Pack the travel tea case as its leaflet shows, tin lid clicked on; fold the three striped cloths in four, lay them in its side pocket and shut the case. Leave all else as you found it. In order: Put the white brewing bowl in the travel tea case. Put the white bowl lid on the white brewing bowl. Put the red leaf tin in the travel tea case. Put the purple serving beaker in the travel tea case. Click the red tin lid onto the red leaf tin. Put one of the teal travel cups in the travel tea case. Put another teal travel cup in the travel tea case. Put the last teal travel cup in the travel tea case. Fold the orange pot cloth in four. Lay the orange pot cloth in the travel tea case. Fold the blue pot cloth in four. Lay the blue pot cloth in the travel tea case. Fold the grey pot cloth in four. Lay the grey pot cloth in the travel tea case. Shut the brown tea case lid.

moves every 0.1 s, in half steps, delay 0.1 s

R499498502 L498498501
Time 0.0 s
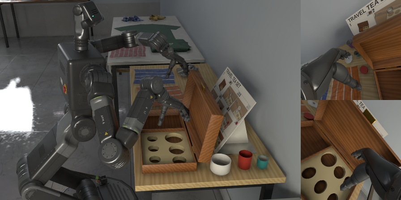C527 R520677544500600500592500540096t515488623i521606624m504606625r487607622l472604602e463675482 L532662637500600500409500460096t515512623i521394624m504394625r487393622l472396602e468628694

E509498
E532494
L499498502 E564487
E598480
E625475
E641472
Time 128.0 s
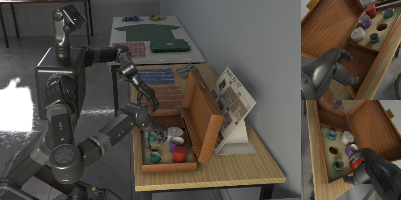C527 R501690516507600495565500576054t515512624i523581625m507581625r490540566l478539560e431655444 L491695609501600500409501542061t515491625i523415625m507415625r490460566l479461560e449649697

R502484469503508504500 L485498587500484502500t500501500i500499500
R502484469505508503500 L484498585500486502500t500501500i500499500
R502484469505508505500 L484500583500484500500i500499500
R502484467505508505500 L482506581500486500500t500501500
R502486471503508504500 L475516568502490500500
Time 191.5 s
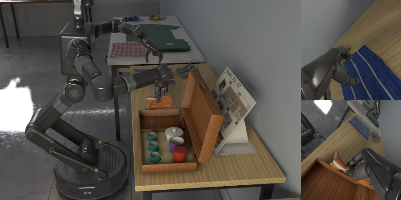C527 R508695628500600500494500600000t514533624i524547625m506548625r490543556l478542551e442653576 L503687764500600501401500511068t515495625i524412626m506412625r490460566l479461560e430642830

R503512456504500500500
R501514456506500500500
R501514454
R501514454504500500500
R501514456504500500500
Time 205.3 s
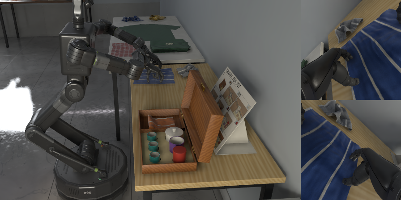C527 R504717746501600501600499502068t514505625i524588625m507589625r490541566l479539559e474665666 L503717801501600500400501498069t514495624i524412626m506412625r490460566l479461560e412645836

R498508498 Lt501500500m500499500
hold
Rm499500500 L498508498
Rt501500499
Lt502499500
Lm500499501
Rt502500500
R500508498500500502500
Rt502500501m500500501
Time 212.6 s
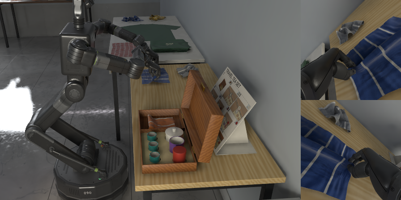C527 R504711746500600500600500502000t519550620i524559627m505550624r490543556l478542551e475663666 L503711801500600500400500498000t514466625i524453625m506452625r490457556l478458551e410643836

R498474498 L498474500
R498478498 L498476498
R498482498e506482502 L498480498
R500486498e508478502 L500486498
L500492498
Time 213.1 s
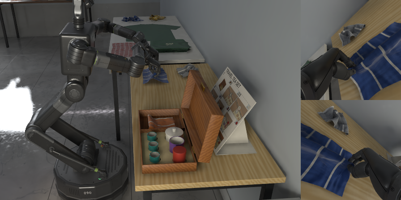C527 R504706746500600500600500502000t519550620i524559627m505550624r490543556l478542551e476659666 L503706801500600500400500498000t514466625i524453625m506452625r490457556l478458551e410641836

hold
hold
hold
R498488498 L498488500
R498476498 L498476500
R498460498e510468503 L498460498
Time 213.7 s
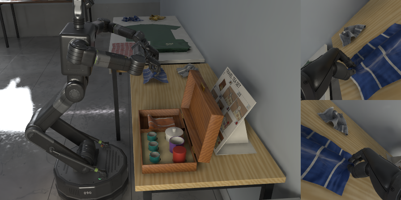C527 R504704746500600500600500502000t519550620i524559627m505550624r490543556l478542551e477658666 L503704801500600500400500498000t514466625i524453625m506452625r490457556l478458551e409641836

R498450498e512454503 L496450498
R498444496e512450501 L498444498
R496446494e510450501 L498446496
R497454488e510452495 L497454488
R497460482e511458487 L495460482
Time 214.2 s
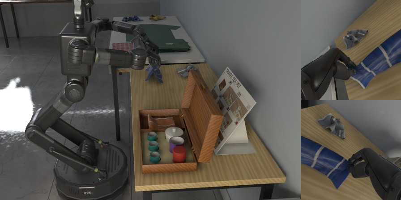C527 R504693746500600500600500502000t519550620i524559627m505550624r490543556l478542551e480646665 L503692801500600500400500498000t514466625i524453625m506452625r490457556l478458551e409638837

R494472472e509466479 L494472472
R490478463e510466471 L492478463
R489484455e510474463 L491484455
R487494449e509488456 L487492451
R489496447 L487496447
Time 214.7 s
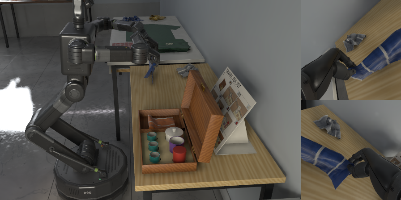C527 R502687738500600500600500502000t519550620i524559627m505550624r490543556l478542551e482639656 L501687793500600500400500498000t514466625i524453625m506451625r490457556l478458551e411639836

R489496445 L487496447
R487496445 L487498447
R487496447 L487496447
R487496447 L487496447
R487498447 L487496447
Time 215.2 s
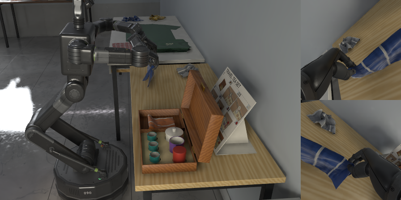C527 R500687725500600500600500502000t519550620i524559627m505550624r490543556l478542551e483640644 L498686780500600500400500498000t514466625i524453625m506451625r490457556l478458551e418641834

R487498445 L489498447
R489498445e497494452 L489498445e535502488
R489498445 L489498445
R489500447 L487498447
R487500447 L487500447
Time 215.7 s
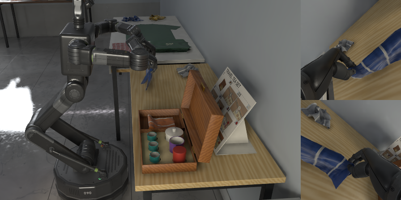C527 R497687712500600500600500502000t519550620i524559627m505550624r490543556l478542551e482640631 L496686766500600500400500498000t514466625i524453625m506451625r490457556l478458551e427642831

R489500447 L489500447
R489500445 L489500447
R489500447 L489500447
R489500451 L489500451
R491500457e486494459 L491500457
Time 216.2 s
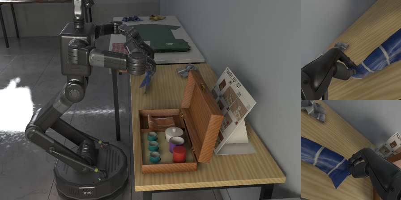C527 R495687699500600500600500502000t519550620i524559627m505550624r490543556l478542551e479641618 L494687754500600500400500498000t514466625i524453625m506451625r490457556l478458551e437645825

R492500467 L492500467
R495498476 L493498476
R497498488
hold
L498498500
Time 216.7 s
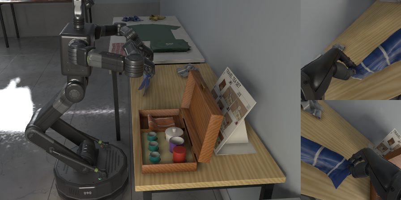C527 R494687693500600500600500502000t519550620i524559627m505550624r490543556l478542551e477640613 L492687747500600500400500498000t514466625i524453625m506451625r490457556l478458551e442646822

hold
R498498498
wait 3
R504502498 L504502500
R510506499 L510506501
R518512499 L518512499
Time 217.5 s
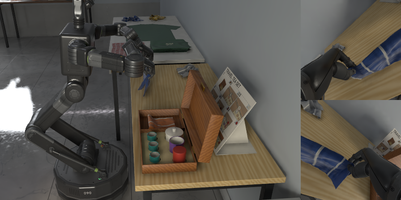C527 R494688693500600500600500502000t519550620i524559627m505550624r490543556l478542551e477640613 L493687748500600500400500498000t514466625i524453625m506451625r490457556l478458551e442647822

R522514499 L522516499
R524516499 L524516501
R526516500 L526516502
R526516500500500504500 L526514502500500504500
R528516500502500508500 L526516500500500506500e513498489
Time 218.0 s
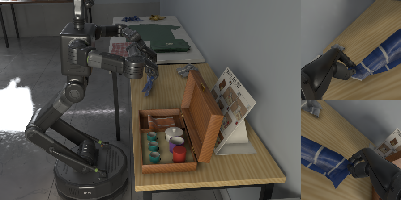C527 R500692693500600500600500502000t519550620i524559627m505550624r490543556l478542551e476643613 L499692748500600500400500498000t514466625i524453625m506451625r490457556l478458551e443649820

R528514502501500510500 L528514500500500508500
R528514500501502510500 L528514502501500510500
R528514500499500510500 L528514502501500510500
R528516500499500510500 L528514502499500510500
R528516502499500510500 L528516500499500510500
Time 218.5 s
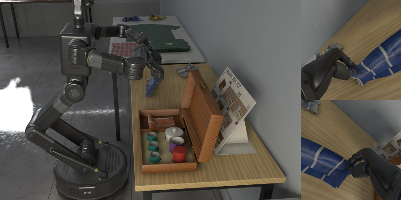C527 R508696694491600500600509502000t519550620i524559627m505550624r490543556l478542551e477644614 L506696748491600500400491498000t514466625i524453625m506451625r490457556l478458551e447649817

R526518502501500510500 L526518502499500510500
R526518500501500510500e504500508 L526518502499500510500
R524518499501500510500 L524518501499500510500
R524518499499500510500 L524518499501500510500t505459477
R524520499499500510500 L524520499501500510500
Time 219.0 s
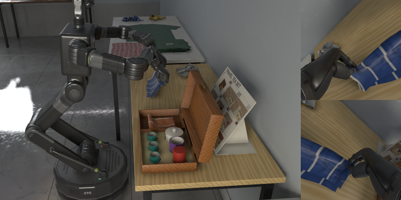C527 R514701694481598500598519502000t519550620i524559627m505550624r490543556l478542551e478645617 L513701749482598499402482498000t516462624i525452625m506452625r490457556l478458551e451650813

R524522499499500510500 L524522501499500510500
R524520501501500510500 L524522501499500510500
R522520501501500510500 L524520501499500510500
R524520499499500510500 L524520499501500510500
R524520499499500510500 L524520501501500510500
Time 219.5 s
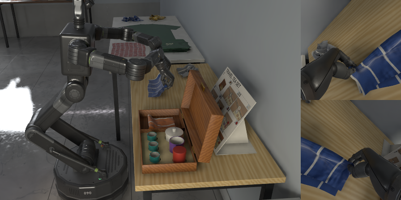C527 R520707695472596500596528502000t519550620i524559627m505550624r490543556l478542551e478648621 L519707749473596499404473498000t516461624i525451625m506452625r490457556l478458551e456652807

R526518500499500510500 L524518501499500510500
R526516502500500508500 L526516502500500508500
R526514500500502506500 L528514502500500506500
R524512499502500506500 L524510499500500506500
R522510499502500504500 L522508501500500504500
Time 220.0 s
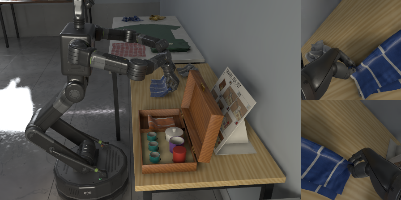C527 R527712695465594499594535501000t519550620i524559627m505550624r490543556l478542551e480650627 L526712750465594499406465498000t516461624i525451625m506452625r490457556l478458551e460654801

R516506501500500504500 L516504501502500502500
R512502501 L512504501502500502500
R506500498
hold
hold
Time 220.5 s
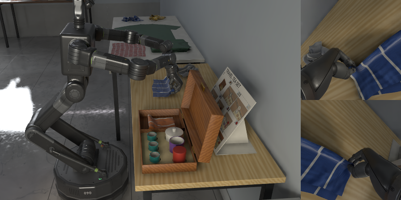C527 R530714695462593499593538501000t519550620i524559627m506550624r490543556l478542551e480650630 L529713750462593499407462498000t516461624i525451625m506452625r490457556l478458551e462654798

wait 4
L498498500
hold
hold
Rt501521488i495477490m499487492r500500501 Lt504464481i493518491m498516489r500500501
Rt499504497i498489495m500499497r500500503l500500502 Lt501483492i497503497m499502495r500500503l500501501
Rt496483504i498504498m500514501r500498508l501498504 Lt499506499i500486501m500485499r500502507l500501504
Rt494475505i495511500m500520502r500499506l501497507 Lt499515501i500482501m500482500l501502505
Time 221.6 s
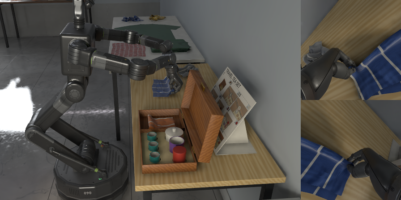C527 R530714695462593499593538501000t520550619i528558626m506550623r490542558l478542552e480650630 L529713750463593500407463498000t516460623i524448626m506449625r490457557l478459552e462654798

Rt494471505i497510499m501521503 Lt498519502i500481500m501481501l500501504
Rt497483502m500511501r500500502l500499504 Lt499512502i499490499m500490501r500500502
Rt499495500i499502499m500502500r500500502 Lt500504500i499497499r500500502l500500502
Rt500501500 Li500501499m500501500
Ri500499500m500498500r500500502 Lt500499500i500501500r500500502
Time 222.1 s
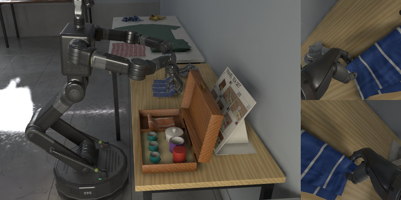C527 R530714695462593499593538501031t515523624i524569625m506570625r490541565l478539559e480650630 L529713750463593500407463498030t515476624i524430625m506431625r490459564l478460557e462654798

Rr500499501 Li500501500r500501501l500500502
Rt500501500 Lr500501501
Lr500501501
Ll501501501
L498498500
hold
R498498500
R498498502
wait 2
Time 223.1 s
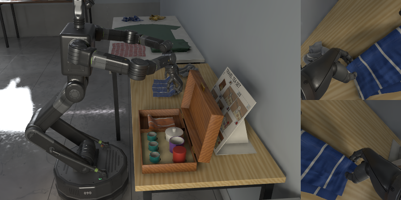C527 R530714695462593499593538501029t515525624i524568625m506569625r490540566l478539559e480650630 L529713750463593500407463498029t515475625i524431625m506431625r490460566l479461560e462654798

hold
R500490498 L502488500e504488498
R504480498 L506476500
R508468498 L510462501
R510464501 L510456501t500501500i500499500m500498500
R506466498 L507456508498502496500
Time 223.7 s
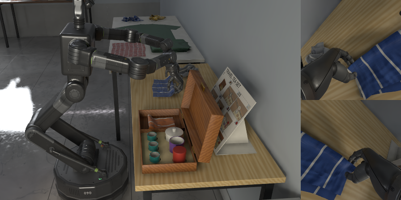C527 R532710695463593499593537501029t515525624i524568625m506569625r490540566l478539559e481648630 L531709750463593500407463498029t515475625i524431625m506431625r490460566l479461560e463650798

R502468494500498496500i500501500 L501460518499502490500t500503500i500497500m500497500
R494470492501494486500e498482474 L492464530499502484500t500503500i500497500m500497500
R489474489503490478500t500499500m500501500e493484457 L486468535501502478500
R479478487504488474500 L482470539499504476500t500504500i500497500m500497500
R477480483504488474500 L480472539499504478500t500502500
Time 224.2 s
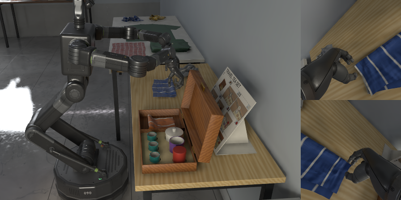C527 R532703694472596499596528506030t515524624i524569625m506569625r490540566l478539559e479644623 L531700757474597500403474500036t515479625i524428625m506427625r490460566l479461560e456648808

R475484484501490476500 L482474537499502480500t500504500i500496500m500496500
R479488487501490480500 L486478531501502482500t500502500i500498500m500498500
R485492489501492484500 L488484525501502486500t500503500i500497500m500497500
R489492491503494490500 L491488517501502490500
L494492508
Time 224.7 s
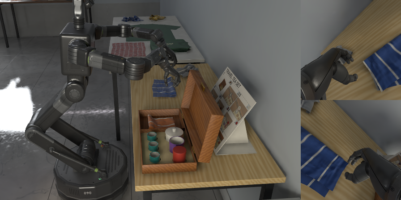C527 R528700691490600499598510514031t515524624i524569625m506570625r490540566l478539559e476644614 L528695765490599500401490502045t515483625i524423625m506423625r490460566l479461560e447647817

R496496498500500498500
hold
hold
hold
R498498504500492500500t500499500i500501500m500501500
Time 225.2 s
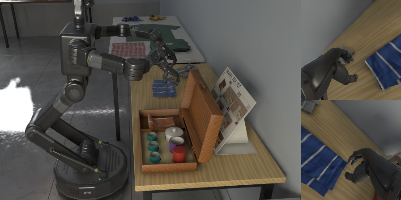C527 R527700690491600499599509515031t515524624i524569625m506570625r490540566l478539559e476644613 L527695766491600500400491503046t515484625i524422625m506422625r490460566l479461560e447647818

R497498510500484500500t500497500i500503500m500503500
R495498518502476498500
R493498524502470498500t500497500i500503500m500503500
R492500528502464498500t500497500i500503500m500502500
R492500528502464498500t500497500i500503500m500503500
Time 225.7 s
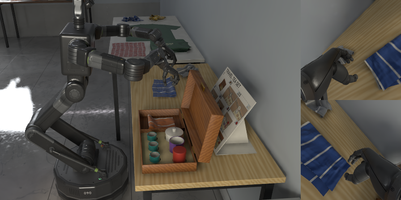C527 R526700695493600498593508536038t515520624i524573625m506574625r490540566l478539559e476645614 L527695766491600500400491503046t515484625i524422625m506422625r490460566l479461560e447647818

R492498528502464498500t500497500i500503500m500503500e504496506
R492498528502464498500t500497500i500503500e506494508
R492498528500464498500t500497500i500503500m500503500
R492498528502464496500
R492498528502464496500t501497500i500503500m500503500
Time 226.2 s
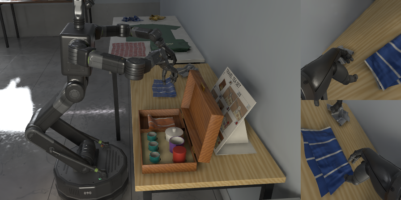C527 R525700703495600497578506563047t514516624i524578625m506578625r490540566l478539559e477644616 L527695766491600500400491503046t515484625i524422625m506422625r490460566l479461560e447647818

R492500526502464498500
R492500526502464498500t500496500i500504500m500503500
R494502526502464498500i500502500
R494502526502464498500t500496500i500503500m500504500
R495504524502464498500t500498500m500502500
